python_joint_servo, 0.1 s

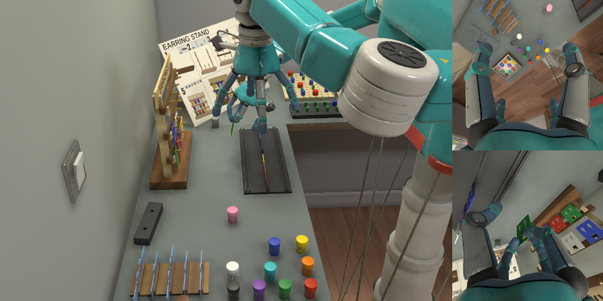R joints 24 58 -39 115 40 -78 60, 451 -338 155, 41 -4 -91, 90 -16 41, 56, tips 0 -58 123, 0 0 119, 0 12 123, -30 0 123. L joints 91 42 -62 92 -81 102 -19, 457 120 428, 0 0 -100, 1 -100 0, 126, tips 0 73 123, 73 0 123, 0 -73 123, -73 0 123. Torso joints 589. Base. Camera 559 861 812, -5 -84 -54, -100 8 -3
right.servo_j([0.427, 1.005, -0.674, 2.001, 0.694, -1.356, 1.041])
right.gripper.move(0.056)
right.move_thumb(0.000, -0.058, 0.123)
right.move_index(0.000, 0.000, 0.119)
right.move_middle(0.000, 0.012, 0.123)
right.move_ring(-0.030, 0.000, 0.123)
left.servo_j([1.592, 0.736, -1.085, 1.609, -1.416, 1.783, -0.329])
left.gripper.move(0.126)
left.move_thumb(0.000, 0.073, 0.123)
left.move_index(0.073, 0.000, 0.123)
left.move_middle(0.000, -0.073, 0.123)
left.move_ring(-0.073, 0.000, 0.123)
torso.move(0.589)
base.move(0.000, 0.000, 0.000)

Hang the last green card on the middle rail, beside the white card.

right.servo_j([0.439, 1.004, -0.639, 1.938, 0.589, -1.238, 1.025])
right.gripper.move(0.041)
right.move_thumb(0.000, -0.057, 0.123)
right.move_index(0.001, 0.000, 0.119)
right.move_middle(0.000, 0.005, 0.120)
